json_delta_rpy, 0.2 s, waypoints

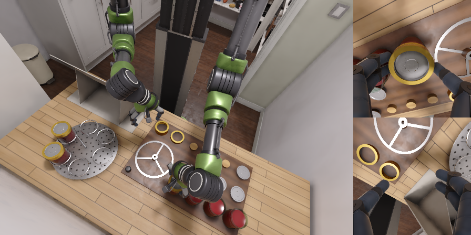R 349 -12 190, 0 0 -100, 53 -85 0, 77, tips 0 -48 146, 12 47 146, -12 47 147. L 533 186 112, 1 0 -100, -62 -78 -1, 65, tips 0 41 145, 12 -41 146, -12 -41 146. Base. Camera 703 122 800, -56 -2 -83, -26 95 15

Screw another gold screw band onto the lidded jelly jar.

{"right": {"position": {"x": 0.0, "y": -0.1, "z": 0.0}, "thumb": {"thumb_x": 0.0, "thumb_y": -0.4, "thumb_z": -0.4}, "index": {"index_x": 0.0, "index_y": 0.3, "index_z": 0.0}, "middle": {"middle_x": 0.0, "middle_y": -0.3, "middle_z": 0.0}}, "left": {"position": {"x": -1.0, "y": 0.2, "z": -1.6}, "rotation": {"roll": 0.0, "pitch": 0.4, "yaw": -1.4}, "grip": 0.40, "thumb": {"thumb_x": 0.0, "thumb_y": -12.6, "thumb_z": -1.5}, "index": {"index_x": 0.0, "index_y": 10.1, "index_z": -0.8}, "middle": {"middle_x": 0.0, "middle_y": 10.5, "middle_z": -0.8}}, "base": {"forward": 0.1, "left": 0.0, "turn_left": 0.0}}
